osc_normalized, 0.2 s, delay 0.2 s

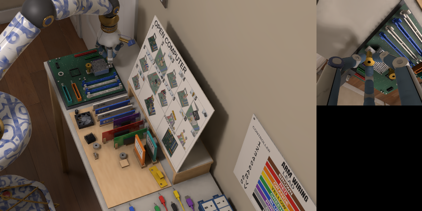R 582 199 78, 0 0 -100, -98 -21 0, 16, tips 0 -16 146, 14 7 146, -14 8 145. Base. Camera 121 -1083 1516, 29 55 -78, 91 -40 6

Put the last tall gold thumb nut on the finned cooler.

[0.001, -0.005, -0.029, 0.000, 0.000, 0.000, 0.99, 0.000, 0.000, 0.000, 0.000, 0.000, 0.000, 0.000, 0.000, 0.000, 0.000, 0.000, 0.000]
